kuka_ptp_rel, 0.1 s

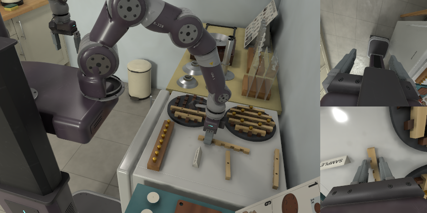R joints 63 32 70 52 0 26 32, 232 -530 19, 0 1 -100, 100 -9 0, 32. L joints -7 17 15 117 0 30 7, 387 146 231, 0 0 -100, 0 -100 0, 94. Torso joints 831. Base. Camera -475 -504 704, 76 19 -62, 27 -96 3

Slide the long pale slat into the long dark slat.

R: PTP_REL {A1 0.07, A2 0.20, A3 -0.09, A4 -0.13, A5 0.01, A6 0.02, A7 -0.07}
